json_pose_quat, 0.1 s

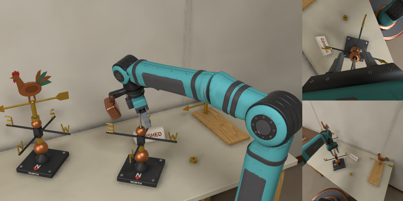R 517 -18 246, -15 -24 -96, -86 51 0, 56. Camera -389 770 992, 65 -59 -48, -67 -74 -1
{"arm": {"position": [0.517, -0.018, 0.246], "rotation": [0.124, 0.490, -0.860, 0.069], "gripper": 0.056}}

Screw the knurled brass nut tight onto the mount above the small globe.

{"arm": {"position": [0.485, -0.071, 0.266], "rotation": [0.092, 0.450, -0.887, 0.046]}}
